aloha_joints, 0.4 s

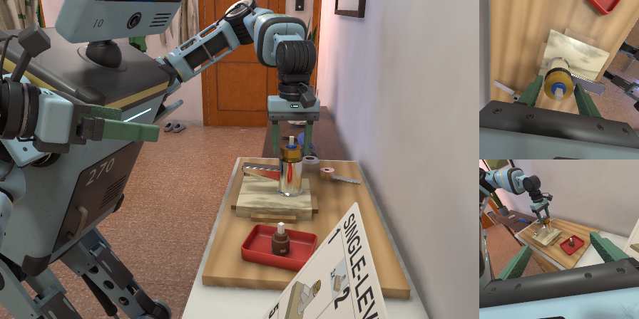R joints 58 48 37 144 -69 89 11, 329 -264 325, 56 78 -29, 81 -58 1, 110. L joints 156 29 -121 101 122 -75 165, 492 142 164, -1 -1 -100, -96 -27 1, 59. Torso joints 389. Base. Camera 621 -723 470, -26 90 -36, 96 28 -1
[2.725, 0.501, -2.111, 1.764, 2.125, -1.309, 2.877, 0.54, 1.007, 0.837, 0.651, 2.506, -1.207, 1.558, 0.193, 1.00, 0.389, 0.000, 0.000, 0.000]

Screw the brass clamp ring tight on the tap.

[2.724, 0.501, -2.109, 1.765, 2.124, -1.310, 2.875, 0.13, 1.007, 0.837, 0.652, 2.506, -1.206, 1.558, 0.194, 1.00, 0.389, 0.000, 0.000, 0.000]
